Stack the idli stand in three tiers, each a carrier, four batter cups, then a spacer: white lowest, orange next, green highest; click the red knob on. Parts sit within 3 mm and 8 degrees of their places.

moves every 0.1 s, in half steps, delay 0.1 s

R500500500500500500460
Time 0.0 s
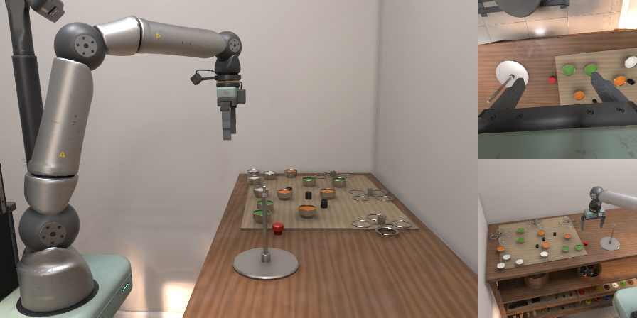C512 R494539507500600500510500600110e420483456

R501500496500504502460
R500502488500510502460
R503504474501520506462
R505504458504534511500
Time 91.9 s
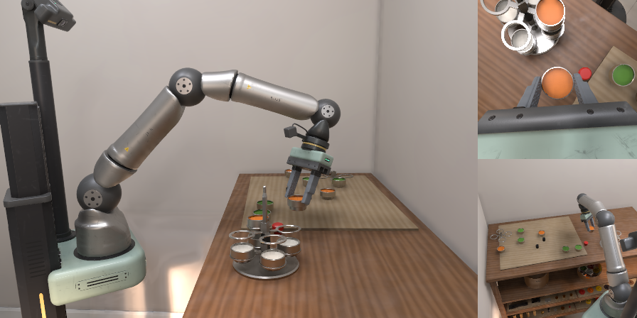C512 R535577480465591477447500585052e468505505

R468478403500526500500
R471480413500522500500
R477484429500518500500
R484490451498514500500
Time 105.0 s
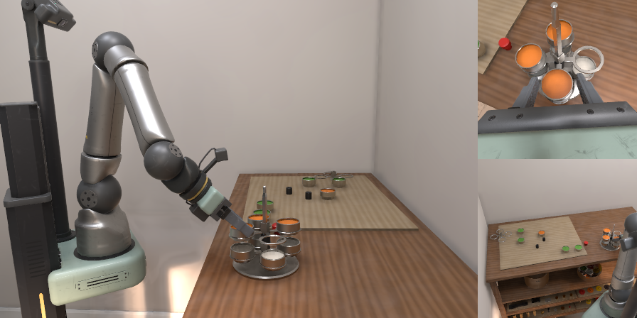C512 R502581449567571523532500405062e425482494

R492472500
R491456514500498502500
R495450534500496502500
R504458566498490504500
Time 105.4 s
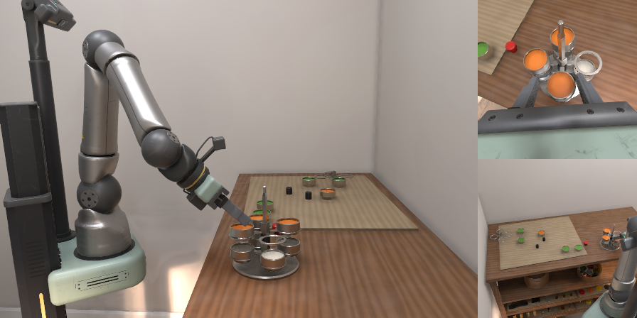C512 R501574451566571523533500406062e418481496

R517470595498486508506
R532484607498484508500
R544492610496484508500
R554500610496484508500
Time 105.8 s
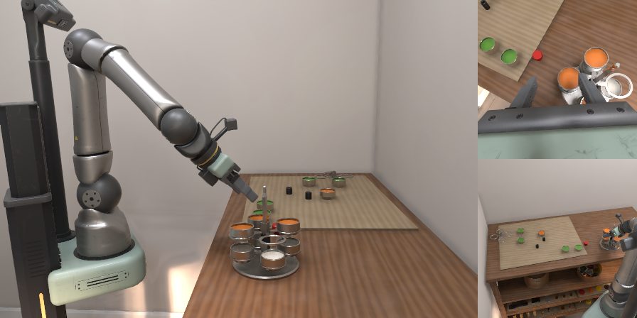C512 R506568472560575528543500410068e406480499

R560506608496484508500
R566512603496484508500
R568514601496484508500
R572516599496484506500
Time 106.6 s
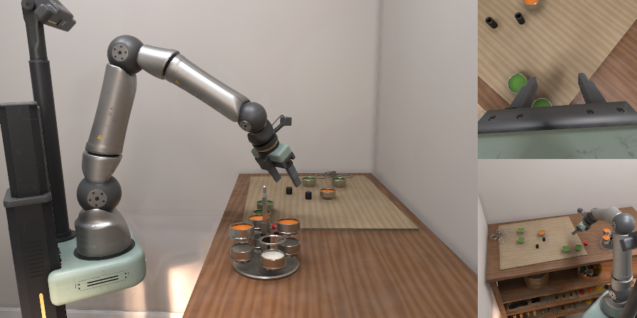C512 R539575520541584535564500424068e434485510

R575518595494484506500
R574520597494484506500
R572520597496484504500
R573518595496484504500
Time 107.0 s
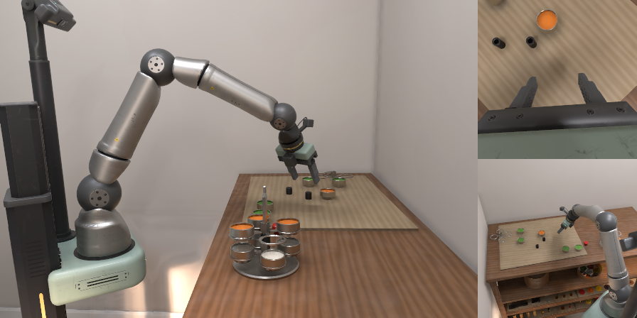C512 R553579539534587536572500431068e448491517

R573518593494486504500
R567518587494488504500
R557514572496488504500
R540508552498492502500
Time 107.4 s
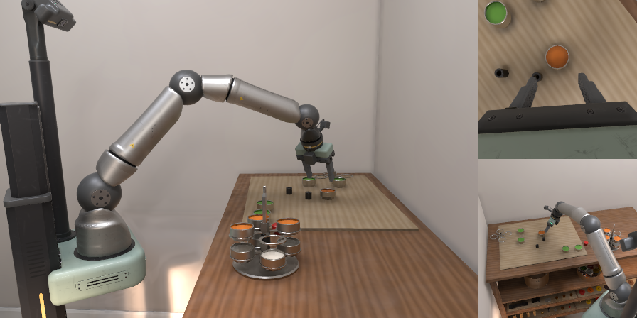C512 R568583559526590535579500439068e464505528

R525504531498496500500
R512500512
hold
hold
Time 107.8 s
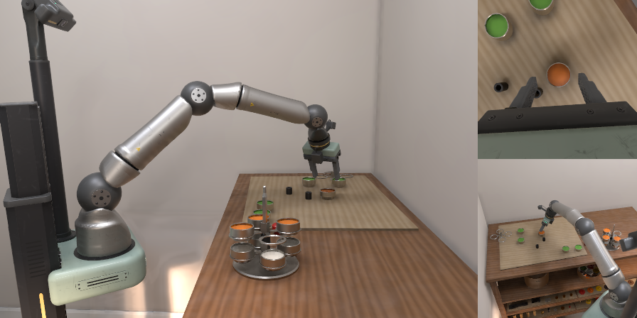C512 R573584565524591534581500442068e471513532

hold
R506512506
R512528512
R510546512
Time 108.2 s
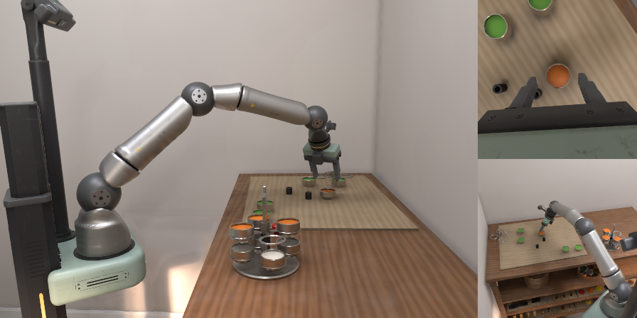C512 R574585566525591534581500442068e471514532

R506556506
R504548502
R502532500
R498514500
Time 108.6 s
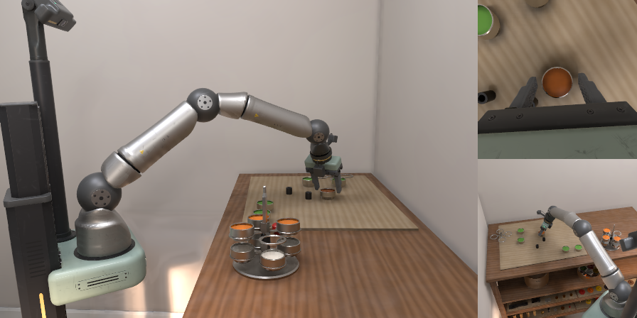C512 R575596567524591534581500442068e475518533

hold
hold
R500500500500500500475
hold
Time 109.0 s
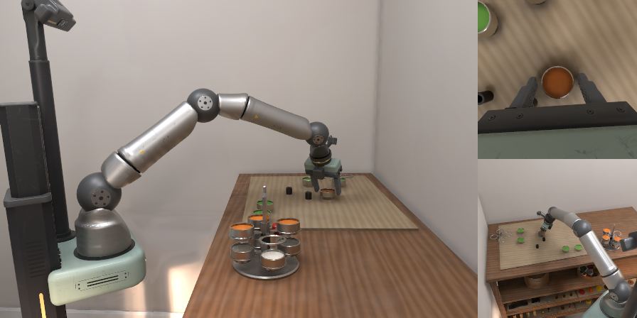C512 R575597567525591534581500442068e475519533

hold
hold
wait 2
R500488500
R500474498
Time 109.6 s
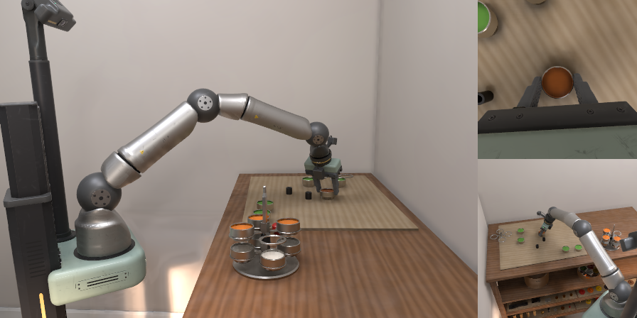C512 R575597567524591534581500442052e475519533

R495456484
R487446464
R476450433
R465462409
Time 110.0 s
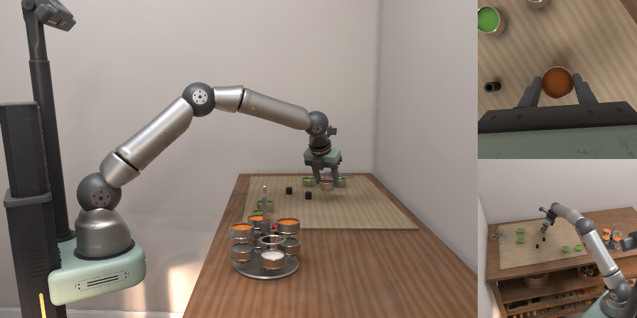C512 R573587562525591534581500442052e472514531

R460470392
R458476388
R458482388
R458482388
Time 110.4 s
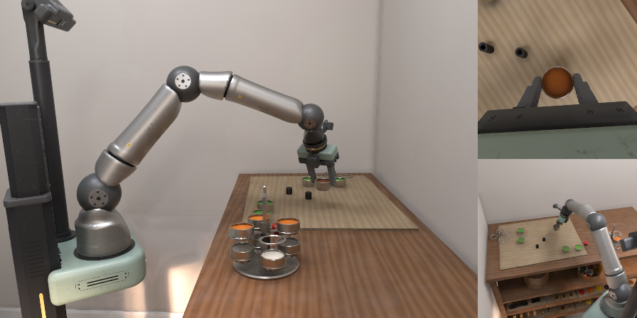C512 R564581538525590535581500442052e464503520

R458480388
R460480388
R460482386
R458482386
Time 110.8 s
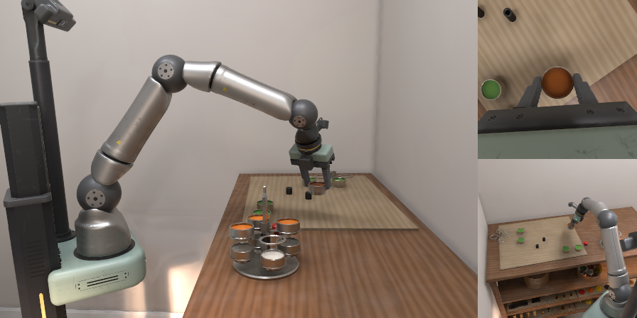C512 R555577512525590535581500442052e457496510

R458480386
R458480386
R460482388
R460480388
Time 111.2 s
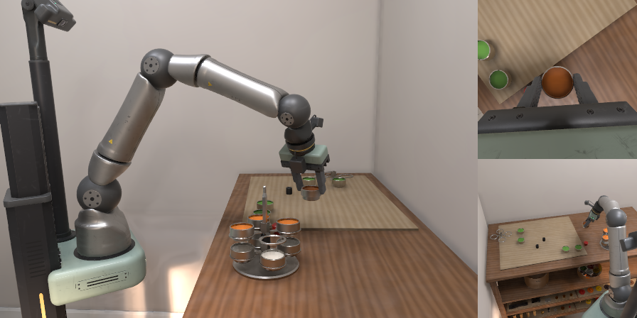C512 R545572487525591535581500442052e452493501

R460480388
R458482386
R458482386
R458482390
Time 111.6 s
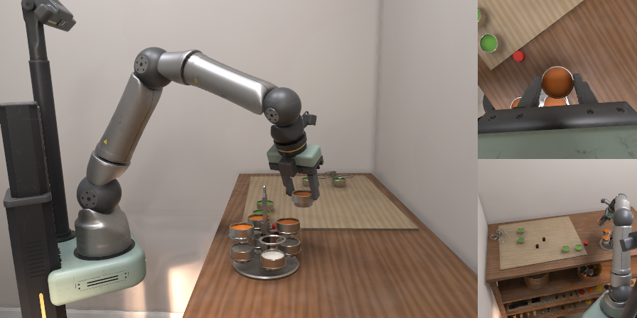C512 R536568461525591535581500442052e450492493

R456488398
R451496410
R448510442
R447522472
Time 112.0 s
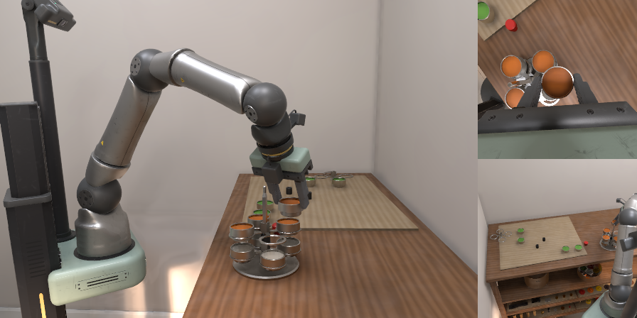C512 R526566440525591535581500442052e450494484

R458524496
R472520505
R488510506
hold
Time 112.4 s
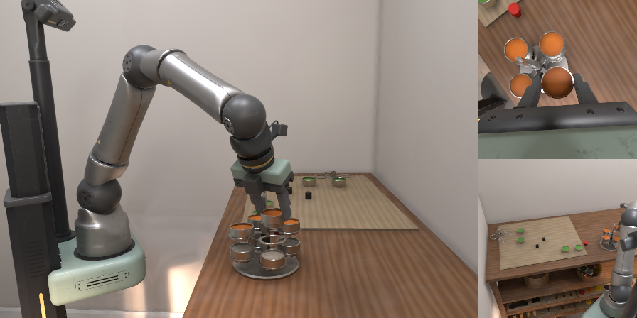C512 R517571439525591534581500442052e446492484

R500500500
hold
R500502500
R500514500
R500526500
R500536500
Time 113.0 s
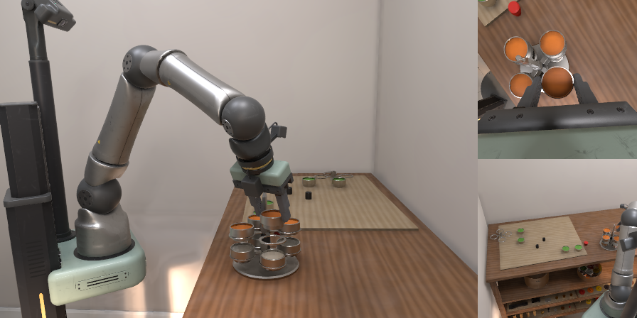C512 R517572439525591534581500442052e446492484

R500538500
R500532500
R500524500500500500510
R498514500
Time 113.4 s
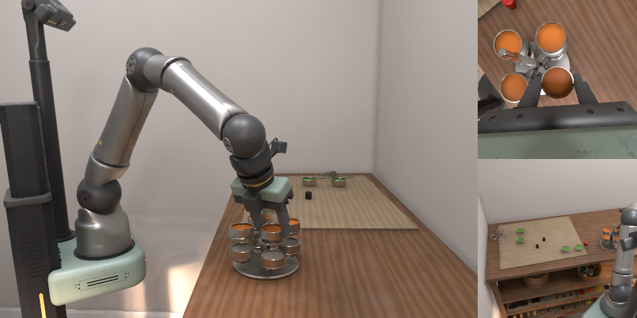C512 R517581439524591535581500442052e448494482

R500504500
hold
hold
hold
R498486498
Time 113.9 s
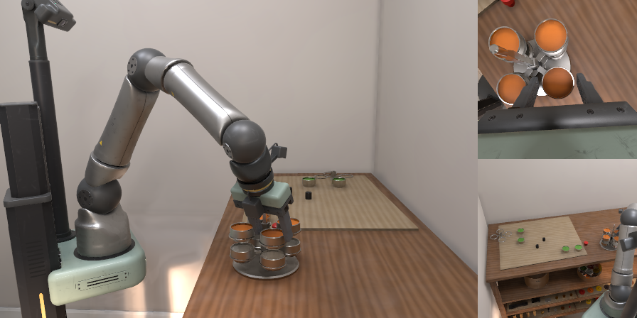C512 R517582439524591535581500442062e449494482

R498472494
R508458496
R526450503
R555456522502500498500
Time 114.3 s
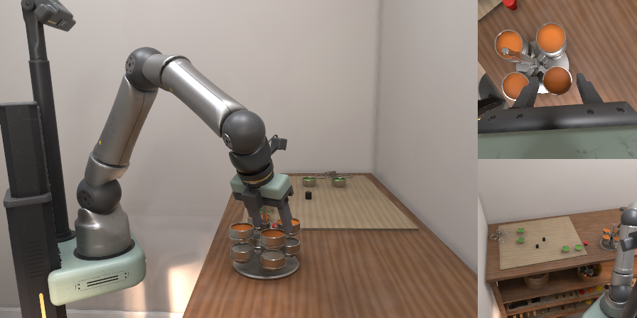C512 R518576438525591534581500442062e448493483

R578472543504500498475
R583486571504500498500
R573494595504500496500
R558502610504500496500
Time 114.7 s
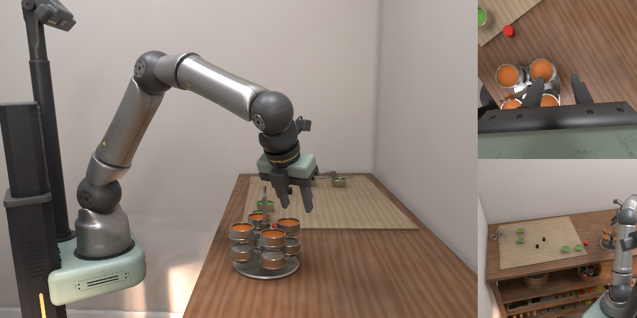C512 R533569448525590537581501442037e452495485

R544508618504500496500
R532514621504500496500
R526516621504500496500
R522518621
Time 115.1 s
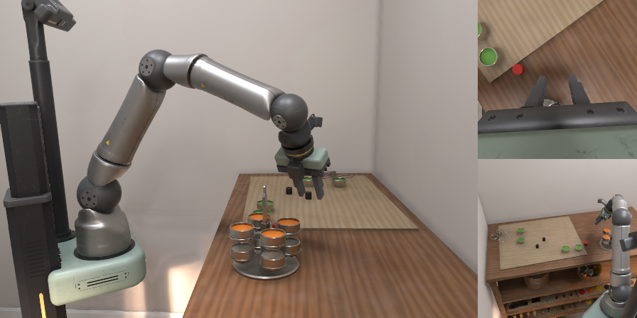C512 R543571474528588539581500442037e452494494

R519520623504500498500
R517520623504500496500
R518522621504500496500
R517520623
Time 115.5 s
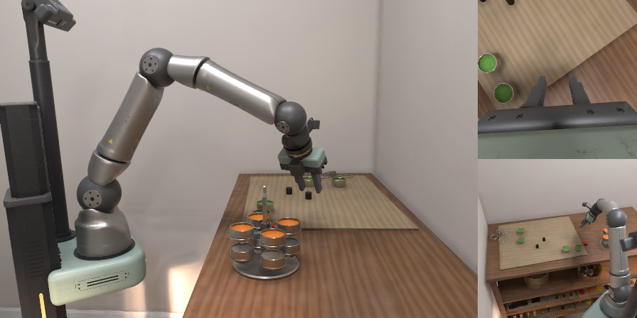C512 R548575501530586542581500442037e450492503

R517520623502500498500
R515522623504500496500
R518522621
R520520621504500498500
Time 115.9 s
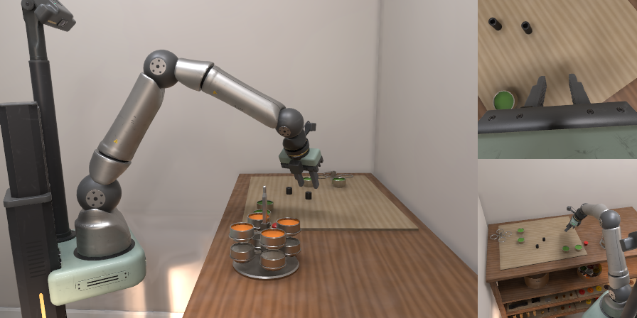C512 R552580529531584544581500442037e452493511

R518520621504500498500
R516518609504500496500
R513516595
R510510566502500498500
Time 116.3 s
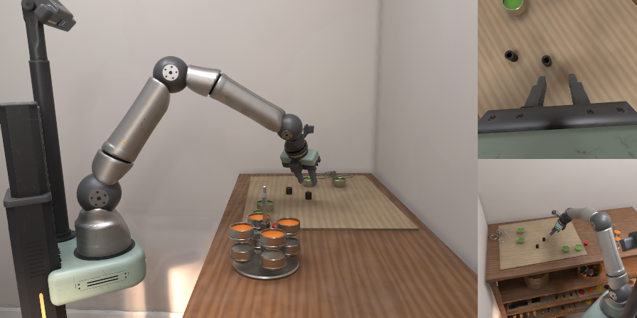C512 R556585555532583546582500442037e456497520

R505506538
R503500516
hold
hold
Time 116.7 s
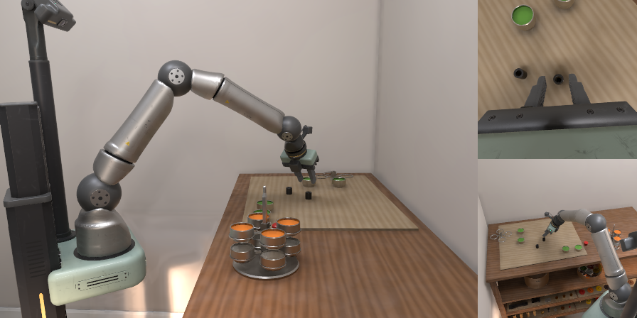C512 R557586566533582547582500442037e457499525

hold
R504514506
R510528512
R510546510
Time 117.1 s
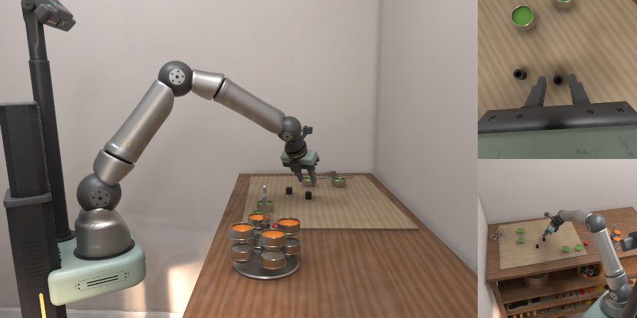C512 R558587566533582547581500442037e458499525

R506556506
R502548502
R500532500
R500514500
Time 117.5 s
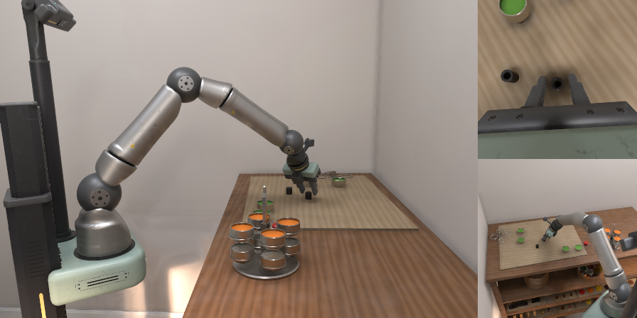C512 R559598568533582547581500442037e463504526

hold
hold
R500500500500500500475
hold
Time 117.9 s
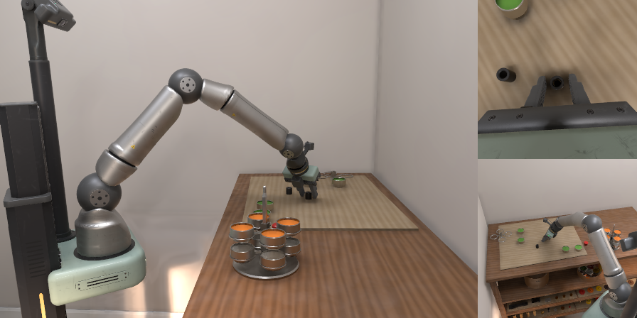C512 R559600568533582547582500442037e464504526

hold
hold
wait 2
R500488500500500500490
R498472498
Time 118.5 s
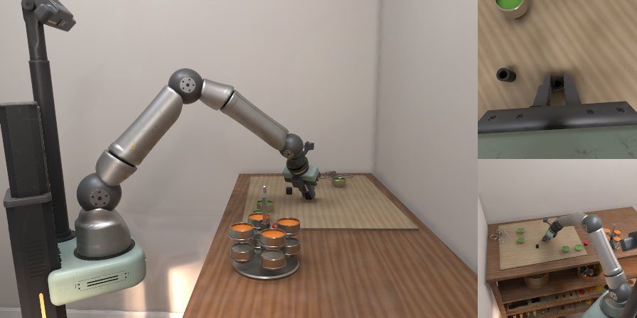C512 R559600568533582547582500442020e464504526

R495452486
R487440468
R476438437
R467442415
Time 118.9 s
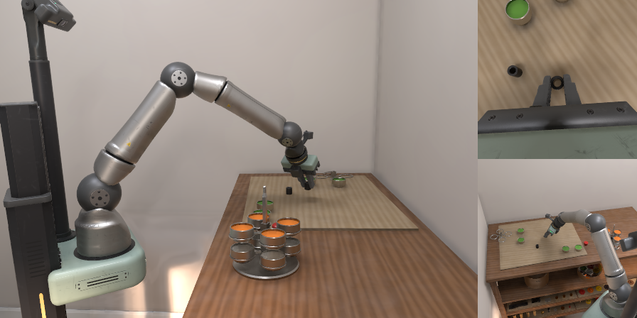C512 R557588562533582547582500442019e459500524

R462448403
R462454397
R462458395
R460458396
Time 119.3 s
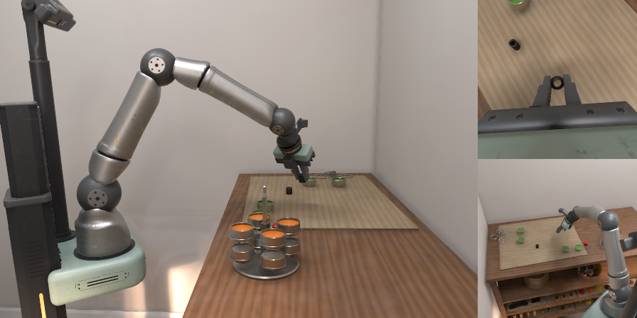C512 R549577540534582547581500442019e448491514

R460458396
R460458396
R462458399
R462458399
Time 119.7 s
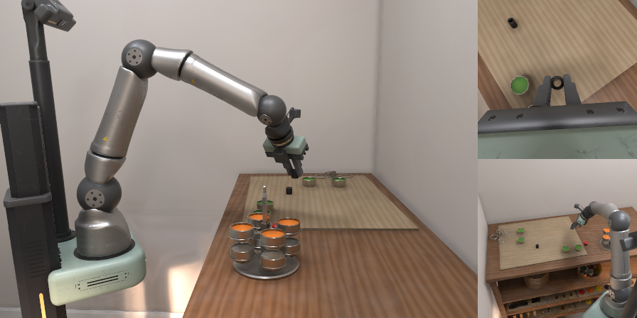C512 R540567517533582547581500442019e439486507

R462458397
R460458396
R460460394
R460462394
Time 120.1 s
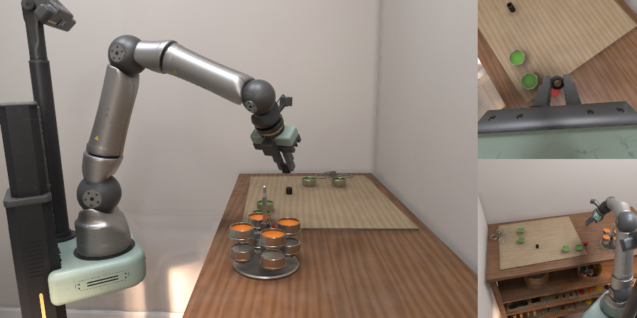C512 R531558494533582547582500442019e432484501

R460468394
R458472394
R456482392
R454490394
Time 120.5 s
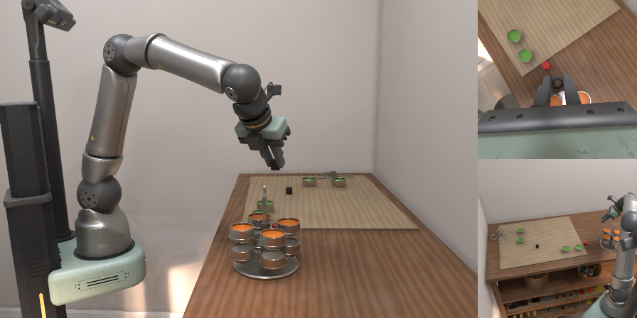C512 R521551470533582547582500442019e431484496

R459502406
R465510423
R474512449
R483510469
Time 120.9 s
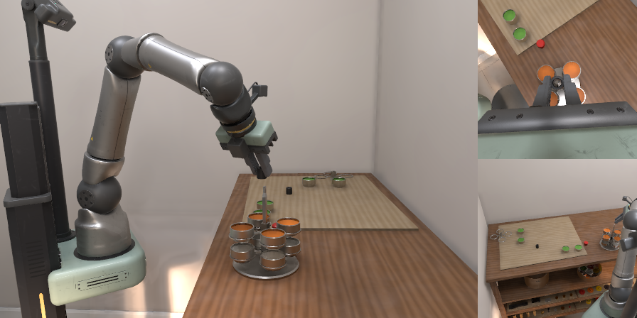C512 R512552450533582547581500442019e434486490

R494506488
R500502496
hold
hold
R508500510
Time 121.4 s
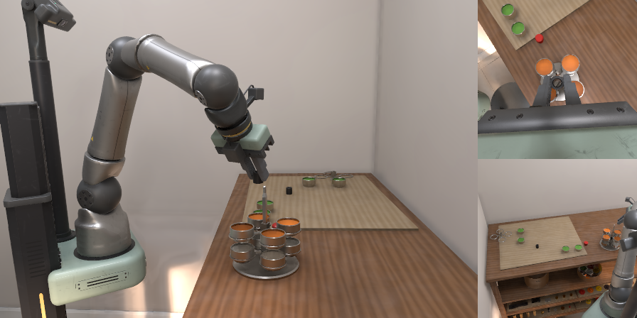C512 R511552447533582547582500442019e435486488

R513500521
R515504523
R515510521
R511516514
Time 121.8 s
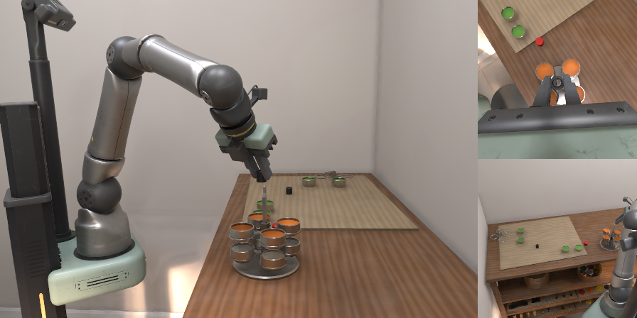C512 R513553451533582547582500442019e435486489

R502520504
R500522498
R500526500
R500530500
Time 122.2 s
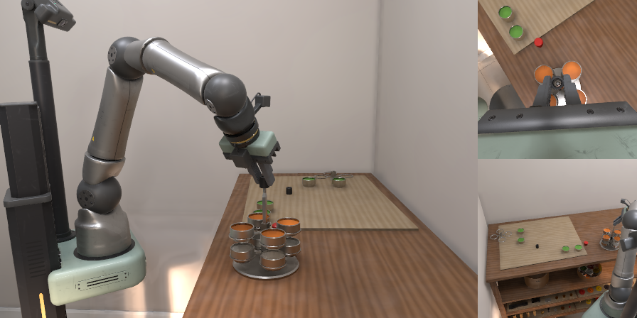C512 R515557453533582547582500442019e436486490

R500534500
R500544500
R500552500
R500552500
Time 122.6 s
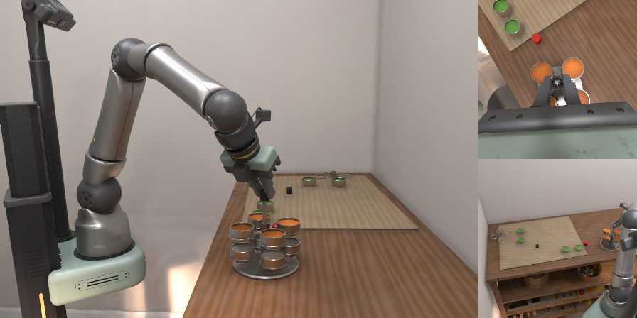C512 R515565453533582547582500442019e438487489

R500546500
R500532500
R500522500500500500513
hold
